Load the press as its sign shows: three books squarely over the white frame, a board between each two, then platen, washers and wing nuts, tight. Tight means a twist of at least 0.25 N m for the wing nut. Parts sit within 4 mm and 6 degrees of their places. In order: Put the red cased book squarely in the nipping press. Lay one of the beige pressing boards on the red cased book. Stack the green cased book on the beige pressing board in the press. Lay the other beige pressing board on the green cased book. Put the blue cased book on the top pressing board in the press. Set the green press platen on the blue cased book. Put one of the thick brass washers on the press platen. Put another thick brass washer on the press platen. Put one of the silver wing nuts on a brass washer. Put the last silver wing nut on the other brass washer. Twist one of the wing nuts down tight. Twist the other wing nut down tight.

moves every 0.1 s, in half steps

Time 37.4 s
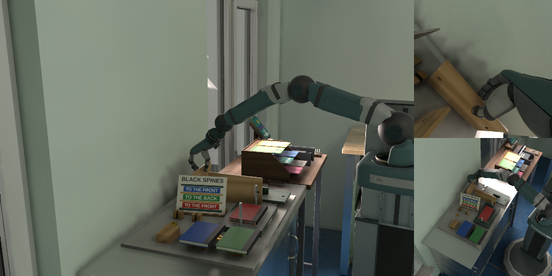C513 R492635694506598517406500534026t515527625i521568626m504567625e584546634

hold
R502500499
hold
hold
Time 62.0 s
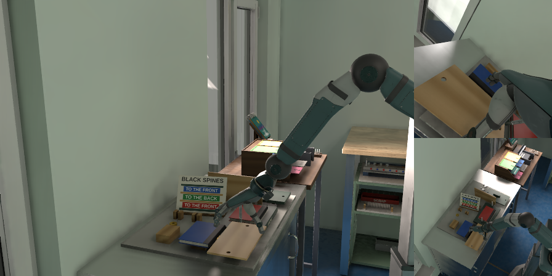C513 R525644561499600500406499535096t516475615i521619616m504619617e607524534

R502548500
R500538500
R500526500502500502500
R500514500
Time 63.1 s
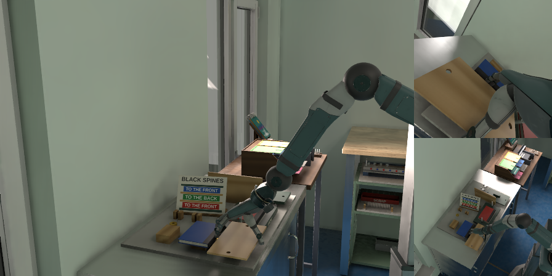C513 R525652561498600501406498535096t515477617i521615619m504616620e603529536

Ri500494503m500494503
Rt499500500i500499500m500494503
Rt500497498m500494503
Rt500502501i500496502m500499500
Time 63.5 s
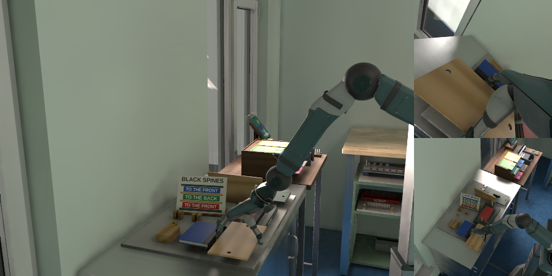C513 R525652561498600501406498535096t515478618i521613620m504611623e603529536

Rt500510504i500491504m500498500
Rt500518506i500487505m500496500
Rt500519506i500487504m500494501
R500492498t500519505i499485505m500492502
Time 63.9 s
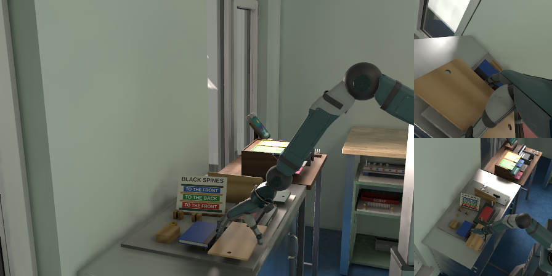C513 R525652561498600501406498535096t515480619i521611621m504611623e604529536

R500474496t501520505i499484505
R498448488500498500500
R495426474500496500500m500491502
R495416464500494498500
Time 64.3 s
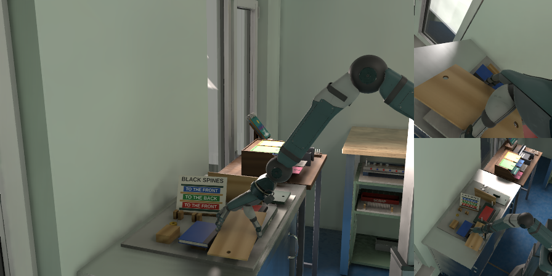C513 R524643558498600500406498534096t516482620i521611622m504612623e607523533

R495414460500494498500t499517504
R495428464500494500500
R497446474500496500500
R497468484
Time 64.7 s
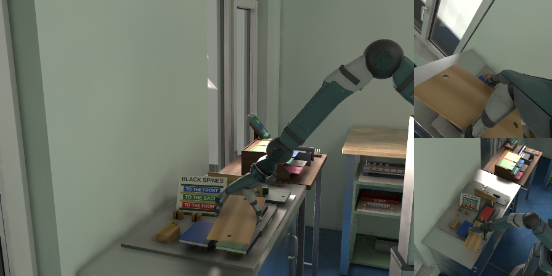C513 R523628552498600500405498530096t516482620i521611622m504612623e613514528

R498486492
Rt498517504
R500498500500500500500
R500500500
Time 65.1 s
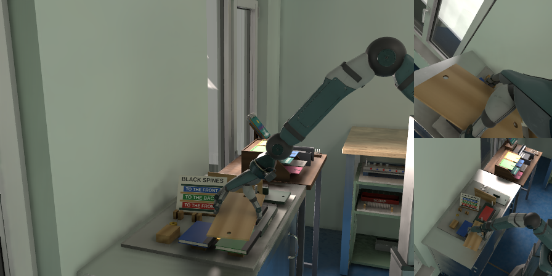C513 R523626551499600500404499529096t516482620i521611622m504612623e614513528

hold
hold
hold
R502494500496504502500
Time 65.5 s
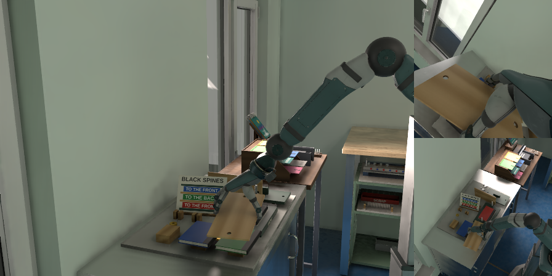C513 R523626551499600500404499530096t515482620i521611622m504612623e614513528

R502492500492512504500
R504488502488518508500
R506486502484522511500
R506484502484524511500
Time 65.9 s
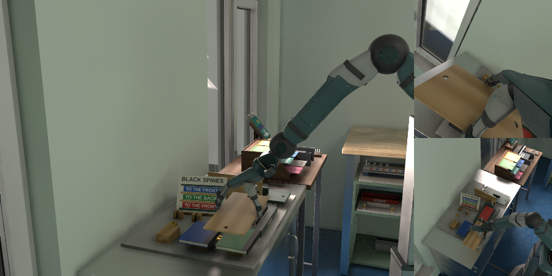C513 R524624551492599491410496543096t515482620i521611622m504612623e615512528

R504484502484524511500
R504488502486518509500
R502492500490512506500
R502496500496506502500
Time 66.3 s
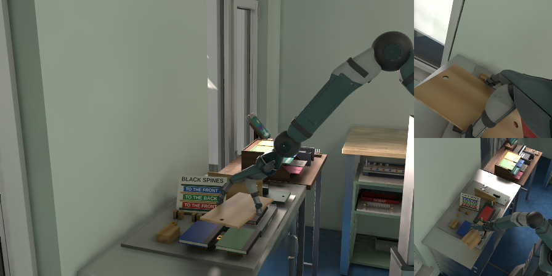C513 R524622550485598485415496553096t515482620i521611622m504612623e617510527

hold
hold
hold
hold
B498500500
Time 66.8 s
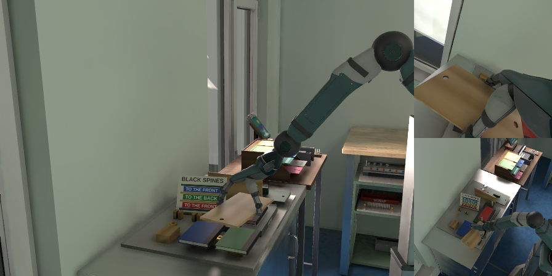C513 R524622551485598485416496553096t515482620i521611622m504612623e617510527

B492500498
B482500495
B471500492
B462500489
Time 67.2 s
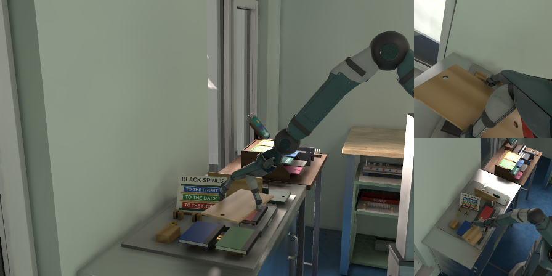C513 R525622561485598485416496554096t515482620i521611622m504612623e618510535

B454501487
B447501485
B440501485
B434501484
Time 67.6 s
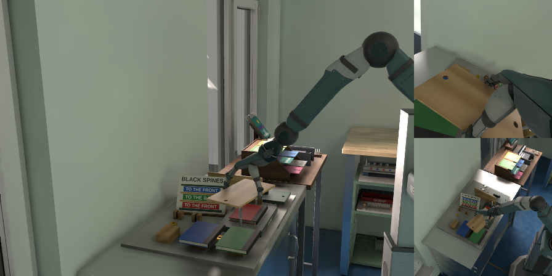C513 R530622590485598486419496558096t515482620i521611622m504612623e621510558

B431501482
B428501482
B427501482
B427501481
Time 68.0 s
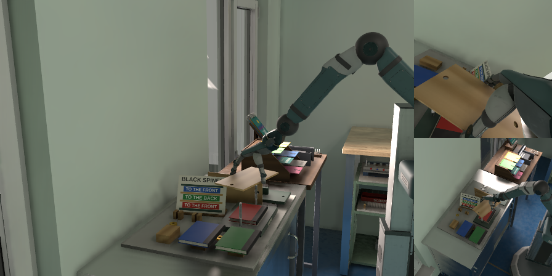C513 R537622627484598486422496562096t515482620i521611622m504612623e627510589

B429501481
B432501482
B436501483
B442501484
